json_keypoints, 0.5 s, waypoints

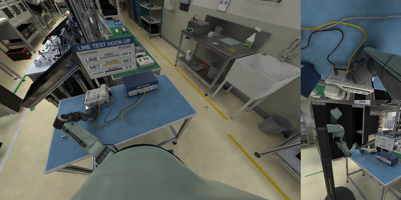R 662 312 55, 88 -47 -7, -2 11 -99, 0, tips 19 44 148, 21 71 150, 8 54 76, -13 51 68. Base. Head -12 50. Camera 105 -15 716, 63 -13 -77, -20 -98 0
{"arm": {"points": [556.7, 367.7, 62.6, 662.7, 310.5, 64.5, 662.3, 312.6, 44.7], "thumb": [19.4, 44.2, 148.3], "index": [21.4, 70.7, 149.6], "middle": [8.5, 54.1, 75.5], "ring": [-13.4, 51.4, 67.5]}, "base": [0.0, 0.0, 0.000], "head": [-0.201, 0.878]}

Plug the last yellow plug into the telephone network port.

{"arm": {"points": [564.7, 367.1, 63.2, 670.7, 310.1, 65.2, 670.4, 312.3, 45.3], "thumb": [23.4, 72.2, 136.3], "index": [26.5, 42.6, 137.1], "middle": [8.5, 54.0, 76.5], "ring": [-13.3, 50.6, 68.2]}, "base": [0.1, 0.0, 0.000]}
